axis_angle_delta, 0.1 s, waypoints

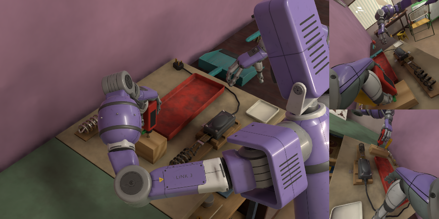R 461 -213 984, 0 1 -100, 48 88 1, 96, tips 15 -12 123, 21 106 124, 4 106 125, -13 107 122. L 497 211 1014, 1 -7 -100, -24 97 -7, 52, tips 15 -13 124, 21 -80 125, 4 -80 125, -12 -81 122. Base. Camera -335 856 1926, 58 -50 -64, -64 -77 2

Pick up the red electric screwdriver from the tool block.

right position: 0.0 0.0 -0.1; rotation: -0.16 -0.32 -0.93 0.5; thumb: 0.0 0.0 0.0; index: 0.0 0.0 0.0; middle: 0.0 0.0 0.0; ring: 0.0 0.0 0.0
left position: 0.0 0.0 -0.8; rotation: 0.00 -0.94 0.35 0.1; gripper: 5.2; thumb: 0.0 0.0 0.0; index: 0.0 0.1 0.0; middle: 0.0 0.0 0.0; ring: 0.0 0.0 0.0
base: -0.1 0.0 0.0
